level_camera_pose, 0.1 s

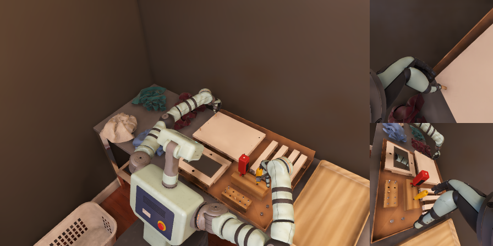R 249 1071 754, 0 100 -1, -8 1 100, 81, tips 13 -10 103, 18 89 104, 3 90 105. L 92 1261 1418, 0 100 0, -65 0 -76, 22, tips 12 -22 105, 18 -57 105, 3 -57 105. Base. Camera 1373, -6 69 72, 100 9 0
R562768438500600499492501600081t500500500i500500500m500500500 L523815605500600500435500424022t500500500i500500500m500500500 B500500500

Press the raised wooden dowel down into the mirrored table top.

L523815605500600500435500424021
